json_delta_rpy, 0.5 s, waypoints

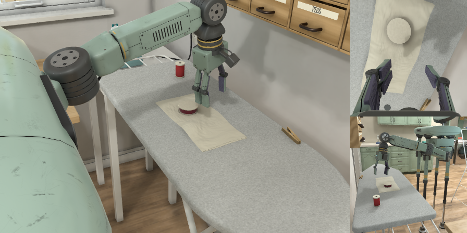R 484 -675 962, 7 -16 -98, 31 -94 17, 72. Camera -326 -158 1429, 78 -39 -49, -44 -90 1

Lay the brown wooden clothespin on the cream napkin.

{"arm": {"position": {"x": -59.8, "y": -38.1, "z": 2.5}, "rotation": {"roll": -7.4, "pitch": 10.3, "yaw": 30.5}}}
